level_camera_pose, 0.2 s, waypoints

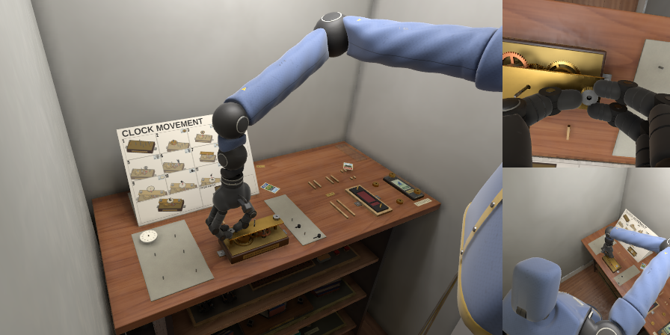R -32 694 753, 0 100 0, -86 0 -51, 9, tips 0 -16 158, 15 18 160, -15 12 160. Base. Camera 1630, 2 53 85, 100 -4 0
R492673438500600500414500449009t500500500i500500500m500500500 B500500500

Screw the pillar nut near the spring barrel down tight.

R492673438501600500400501498000t500513492i500489494m500491494
